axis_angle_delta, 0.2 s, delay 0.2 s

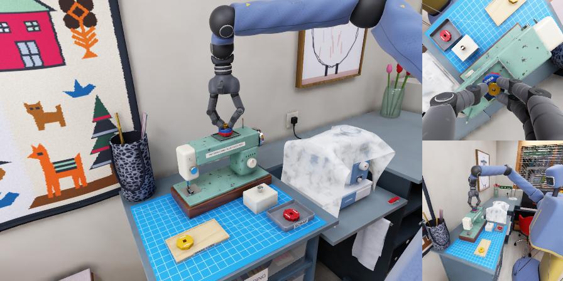R 773 113 1122, 0 0 -100, 65 76 0, 14, tips 0 -20 176, 15 16 177, -15 17 177. Camera -26 539 1447, 84 -38 -40, -44 -90 -7

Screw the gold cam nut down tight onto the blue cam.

position: -0.1 0.2 -0.1; rotation: 0.00 0.01 -1.00 31.2; gripper: 0.0; thumb: 0.0 -0.1 0.0; index: 0.0 -0.1 0.0; middle: 0.0 -0.1 0.0
